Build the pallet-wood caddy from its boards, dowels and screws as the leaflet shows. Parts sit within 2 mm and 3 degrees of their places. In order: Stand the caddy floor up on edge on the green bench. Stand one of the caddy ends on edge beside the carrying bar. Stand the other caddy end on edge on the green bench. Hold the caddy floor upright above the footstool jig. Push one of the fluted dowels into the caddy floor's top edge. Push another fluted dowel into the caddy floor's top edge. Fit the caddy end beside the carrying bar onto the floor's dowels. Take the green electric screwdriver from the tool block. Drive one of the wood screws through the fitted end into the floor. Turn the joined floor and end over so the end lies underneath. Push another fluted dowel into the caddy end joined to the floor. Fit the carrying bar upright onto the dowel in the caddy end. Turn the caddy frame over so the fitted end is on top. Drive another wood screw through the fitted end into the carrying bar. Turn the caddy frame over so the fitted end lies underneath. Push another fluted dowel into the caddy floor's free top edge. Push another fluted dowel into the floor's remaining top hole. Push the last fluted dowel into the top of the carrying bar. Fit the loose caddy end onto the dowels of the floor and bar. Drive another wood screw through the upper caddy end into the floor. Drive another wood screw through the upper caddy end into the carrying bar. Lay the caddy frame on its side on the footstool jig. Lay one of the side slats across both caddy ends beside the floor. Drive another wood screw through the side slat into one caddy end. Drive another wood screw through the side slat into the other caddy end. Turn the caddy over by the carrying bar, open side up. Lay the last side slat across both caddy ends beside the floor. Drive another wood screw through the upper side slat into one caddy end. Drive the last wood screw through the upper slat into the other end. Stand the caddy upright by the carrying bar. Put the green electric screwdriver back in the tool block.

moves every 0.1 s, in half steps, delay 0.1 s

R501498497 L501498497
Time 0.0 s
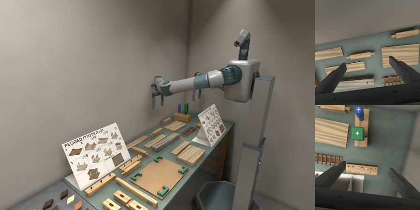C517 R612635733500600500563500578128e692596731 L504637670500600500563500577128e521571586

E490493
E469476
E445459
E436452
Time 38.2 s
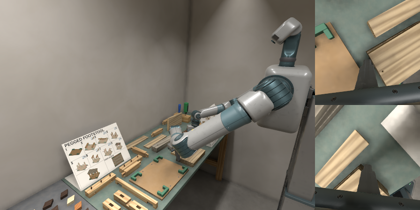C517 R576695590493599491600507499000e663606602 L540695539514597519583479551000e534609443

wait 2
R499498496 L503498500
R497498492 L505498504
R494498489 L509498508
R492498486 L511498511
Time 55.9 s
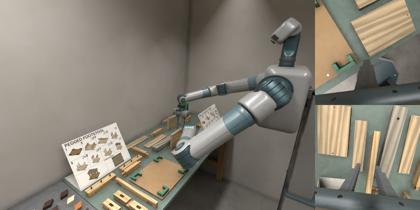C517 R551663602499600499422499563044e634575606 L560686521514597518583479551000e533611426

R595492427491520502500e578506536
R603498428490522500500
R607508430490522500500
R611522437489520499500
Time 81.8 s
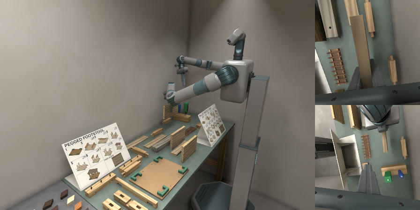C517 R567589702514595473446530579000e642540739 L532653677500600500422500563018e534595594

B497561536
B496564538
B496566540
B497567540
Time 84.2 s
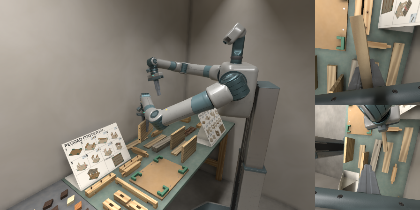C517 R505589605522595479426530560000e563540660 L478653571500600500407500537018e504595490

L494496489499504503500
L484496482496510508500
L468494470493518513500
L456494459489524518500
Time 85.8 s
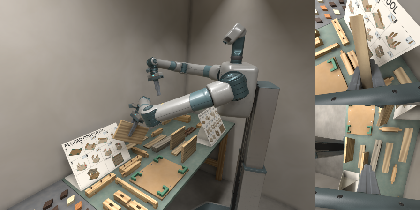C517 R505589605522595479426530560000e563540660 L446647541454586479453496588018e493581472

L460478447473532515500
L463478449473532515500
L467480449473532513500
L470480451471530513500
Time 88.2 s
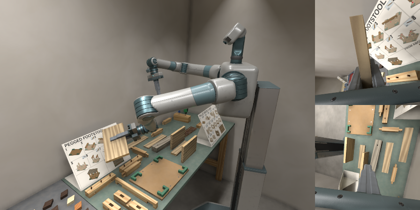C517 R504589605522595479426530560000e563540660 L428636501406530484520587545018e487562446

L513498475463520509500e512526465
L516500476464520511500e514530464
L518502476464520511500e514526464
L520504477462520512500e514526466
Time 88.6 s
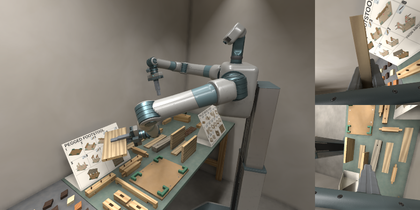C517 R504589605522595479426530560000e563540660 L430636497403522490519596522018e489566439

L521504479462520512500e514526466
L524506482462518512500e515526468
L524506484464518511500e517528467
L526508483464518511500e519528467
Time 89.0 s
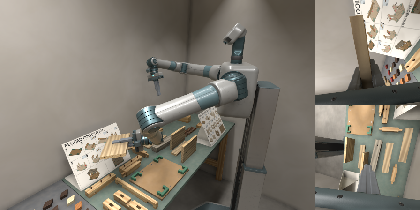C517 R504589605522595479426530560000e563540660 L433637493401514498514599497018e492571433

L529508485462518512500e519526467
L531510484462518512500e519524467
L532510488462518512500e519522467
L534512487462518512500e521524466
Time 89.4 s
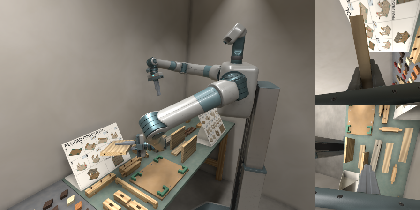C517 R504589605522595479426530560000e563540660 L438639491400508506506596473018e495575427

L537512491462518512500e523526466
L539514490462518512500e525526465
L541514491461518515500e530530461
L544514493461518515500e535532458
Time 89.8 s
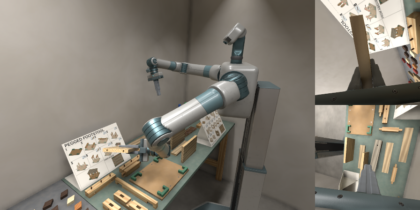C517 R504589605522595479426530560000e563540660 L445643489402503517494586449018e501581418

L548516491461518515500e538534454
L550518493461518515500e540532454
L551518495461518516500e539530458
L551518495461518516500e536524461
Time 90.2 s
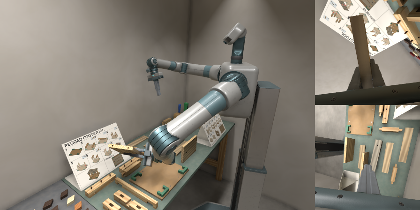C517 R504589605522595479426530560000e563540660 L452646488403500526482572433018e506585412

L553518496461518516500e533520465
L555518495461518516500e533518465
L558518498464520518500e533518466
L558518498464518518500e534516468
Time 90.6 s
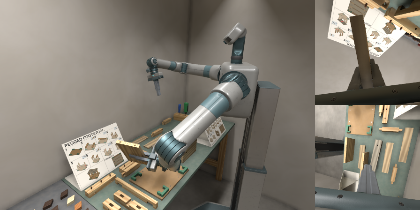C517 R504589605522595479426530560000e563540660 L461649487407499537468552421018e512589405

L562520497464518518500e528512475
L562520497464518518500e526510475
L565520499466520519500e527510473
L565518499466520519500
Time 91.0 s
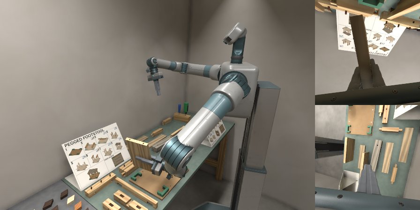C517 R504589605522595479426530560000e563540660 L471653487412498547455530416018e518591400

L566520498466518519500
L565522499468518518500e522508483
L554534500476514516500e526518488
L541542498483510512500e523526499
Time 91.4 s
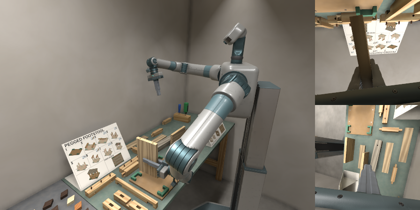C517 R504589605522595479426530560000e563540660 L483658487418499558442505419018e523594395

L525542499490506507500
L513536500
hold
L503508501499500498500
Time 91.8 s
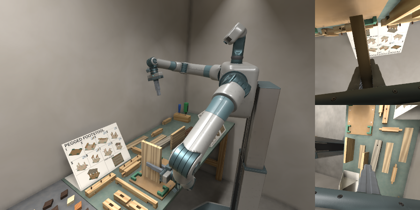C517 R504589605522595479426530560000e563540660 L486665487420499560440500420018e525598397

L502500499
R504498501
hold
hold
hold
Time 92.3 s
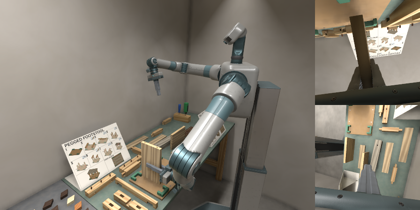C517 R504589605522595479426530560000e563540660 L486665487420500560440500420018e525598397

L501498502
L501498504
hold
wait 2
L504504501
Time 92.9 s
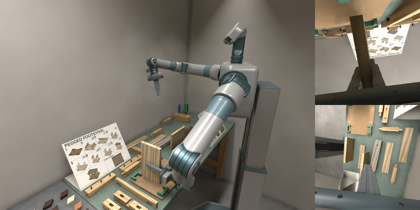C517 R504589605522595479426530560000e563540660 L486666487420500560440500420018e525598397

L504510501501502502500
L503522501
L501528502
L501530504
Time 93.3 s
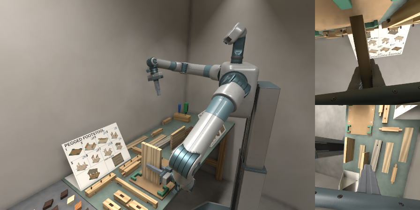C517 R504589605522595479426530560000e563540660 L486668487421499561439500421018e526601399

L503524501
L504518501
L504510499
L502504499
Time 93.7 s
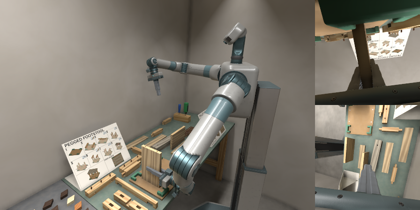C517 R504589605522595479426530560000e563540660 L486673488421500561439500421018e526603401

L502504499
hold
hold
R511504509500504500520
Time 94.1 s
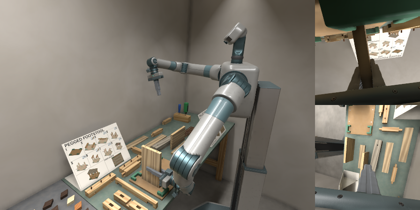C517 R505589605522595479426530560000e563540660 L486673488421500561439500421018e526603401

R523512520502508499500
R544524539503514501500
R561536554504518501500
R575544566504522501500
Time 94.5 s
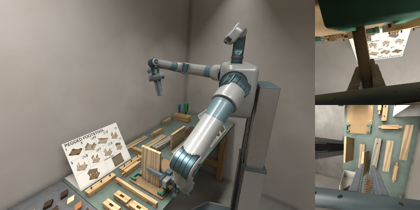C517 R509592609520596479429529564020e571542665 L486673488421499561439500421018e526603401

R581548571506524500500
R582546573506526500500
R582548573506526498500
R580548573506526498500
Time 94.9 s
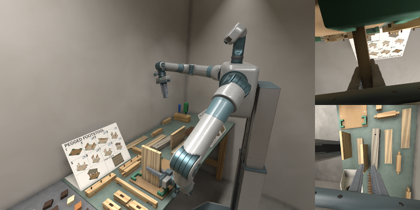C517 R522601621517596480439526575020e589546674 L486673488421499561439500421018e526603401

R581548571506526498500e606508532
R580548573506526500500e611502528
R582548573506526500500
R582548573506526500500
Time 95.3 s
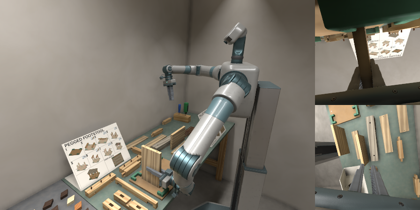C517 R534608633515597480450525583020e603547678 L486673488421499561439500421018e526603401

R581548571506526500500
R581548571506524500500
R581548571506524500500
R582548573506526500500
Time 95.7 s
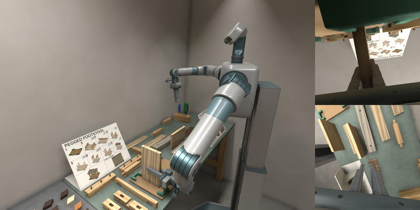C517 R550618647511598482465521591020e627547681 L486673488421499561439500421018e526603401

R582548573506526500500
R582548573506526500500
R581546571506526500500
R579546572506526500500
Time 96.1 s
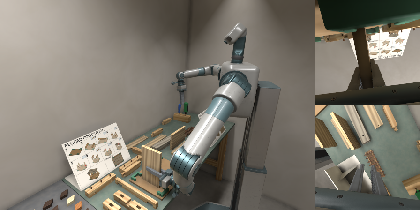C517 R562626659508598483478518596020e640546680 L486673488421499561439500421018e526603401

R580548573506526500500
R582548573506526500500
R582548573506526500500
R582546573508526500500
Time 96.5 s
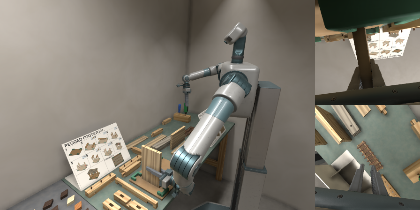C517 R576635672506599485494515599020e653542678 L486673488421498561439500421018e526603401

R582546573508524500500e548488487
R582546573506524500500e542490487
R582546573506526500500e536496489
R582546573506526500500e530492488
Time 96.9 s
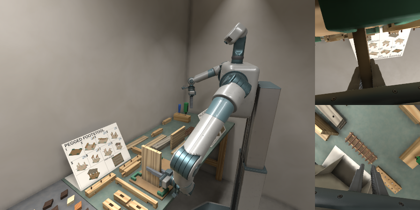C517 R592644687504599488511512599020e664539675 L486673488421498561439500421018e526604401

R581548571508526500500
R581548571508526500500
R581548571508526500500
R582546573506526500500
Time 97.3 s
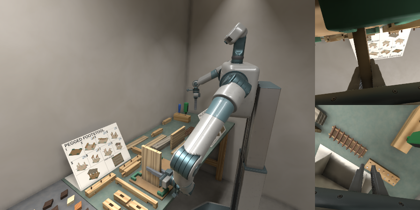C517 R606653700502600491526508596020e667538673 L486673488421499561439500421018e526604401

R582546573506526500500
R582546573506526500500
R582546573508526500500
R582546573508526500500
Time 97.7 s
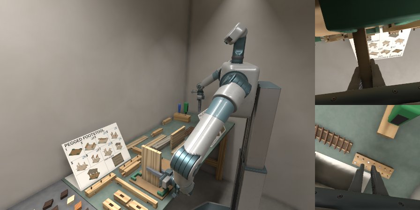C517 R618661711501600494539506592020e667538673 L486673488421499561439500421018e526604401

R582546573508524500500
R579548572508524500500
R573552565506522500500
R557556549506518500500
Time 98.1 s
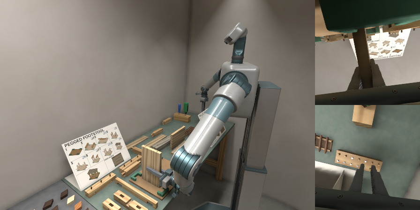C517 R633671726500600498555502584020e661543676 L486673488421499561439500421018e526604401

R538560534504512501500
R522552518504506499500
R511540507
R504522501
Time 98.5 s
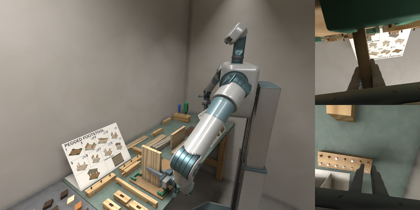C517 R639680731500600499560501580020e654549677 L486673488421499561439500421018e526604401

hold
hold
hold
hold
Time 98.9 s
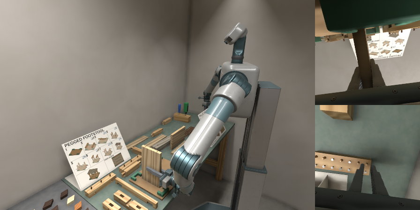C517 R640683732500600500560500580020e652551678 L486673488421499561439500421018e526604401

hold
hold
R499496496
hold
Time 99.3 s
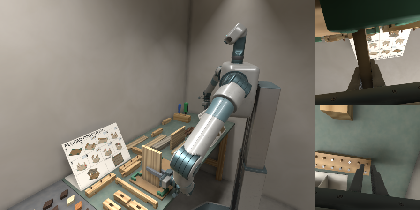C517 R640683732500600500560500580020e652551678 L486673488421499561439500421018e526604401

R499496496
hold
hold
hold
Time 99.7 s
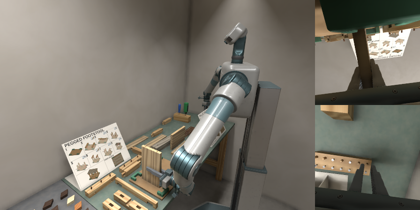C517 R640683732500600500560500580020e652551678 L486673488421499561439500421018e526604401

R501506496
R501514496
R502528493
R503536495
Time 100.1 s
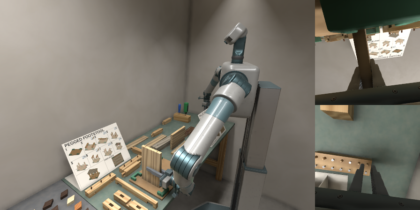C517 R640684731500600500560500580020e651552678 L486673488421499561439500421018e526604401

R503538495
R501536496
R501526497e489530497
R501518497e499526496
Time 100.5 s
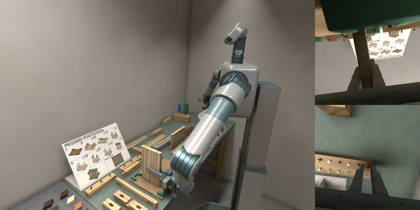C517 R640692731500600500560500580020e646558678 L486673488421499561439500421018e527604401

Re501516497
hold
R499498498501502502500
R501498497501502502480
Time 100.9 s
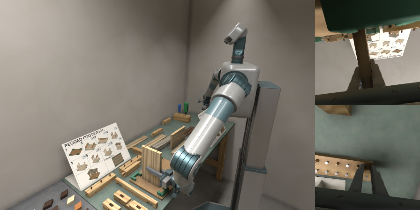C517 R640694731500600500560500580020e647560678 L486673488421498561439500421018e527604401

hold
hold
hold
hold
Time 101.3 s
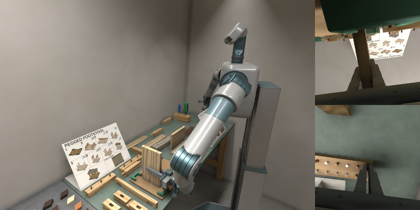C517 R640694731499600500561500579006e647560678 L486673488421499561439500421018e526604401

hold
hold
hold
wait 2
R499492498
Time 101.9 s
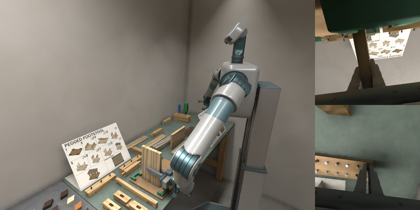C517 R640694731499600500561500579006e647560678 L486673488421498561439500421018e527604401

R499484498
R500472500500498500500
R501462497499498498500
R499446496
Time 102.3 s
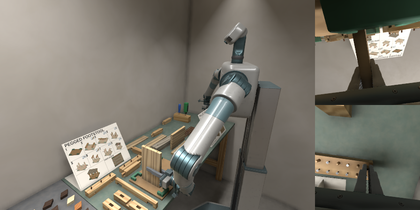C517 R640691731500600500560500580006e648558678 L486673488421499561439500421018e527604401

R494434489
R478430471499500498500
R464434451
R444442429499498496500
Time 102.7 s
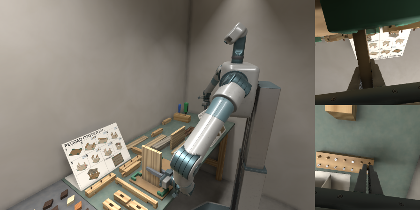C517 R637679727501600500560499580006e656546677 L486673488421498561439500421018e527604401

R434446416499498496500
R425450408498498494500
R424452406498498494500e523476493
R424456404e517488495
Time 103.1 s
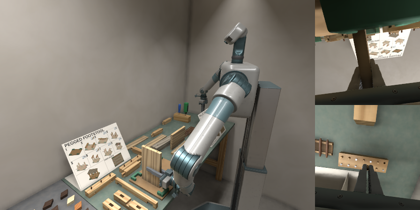C517 R624671712505600500559498581006e662539675 L486673488421498561439500421018e527604401

R426456406499498496500
R426458404497498497500
R428458405496500495500
R428460405498500494500
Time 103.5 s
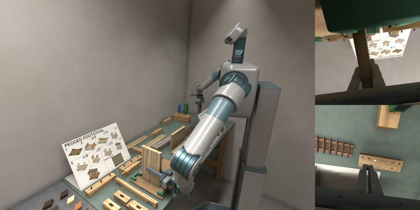C517 R613664698507600499558497581006e664537674 L486673488421498561439500421018e526604401

R428462403498500494500
R430464403
R430464403499500496500
R431466402499500496500
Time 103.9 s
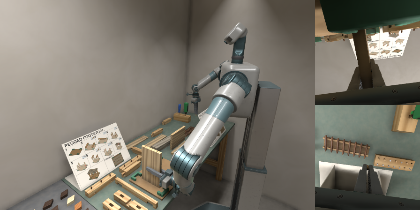C517 R599657680510599499558495581006e660539676 L486673488421499561439500421018e526604401

R431468402499500496500
R433470401497500497500
R433470401497500497500
R433470400499500496500
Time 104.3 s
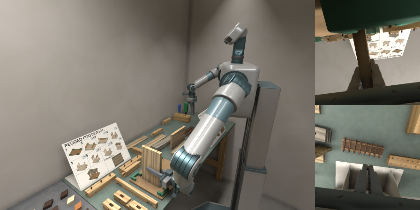C517 R588653665512599498558495581006e654543678 L486673488421498561439500421018e527604401

R432472396
R432474391
R431476387499502498500e400544508
R430476386e390548503
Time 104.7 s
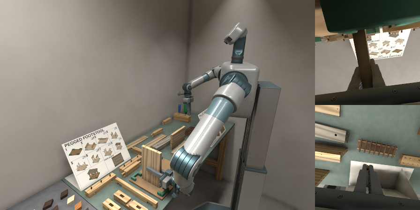C517 R576648647513599498558494581006e642551680 L486673488421498561439500421018e527604401

R431478387499502498500e380546498
R433480387
R435480386499502498500
R434482384
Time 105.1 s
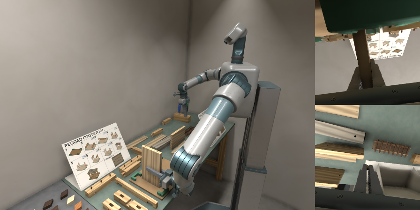C517 R564645628515599498559493580006e623559680 L486673488421498561439500421018e527604401

R434482384500502500500
R434484384
R436484384501502502500
R436484384
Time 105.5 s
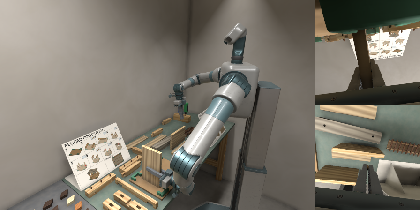C517 R553642608515599498560492580006e600567675 L486673488421498561439500421018e527604401

R436484384501502502500e366524435
R437484386499502503500e372520427
R437484388499502503500
R439484393
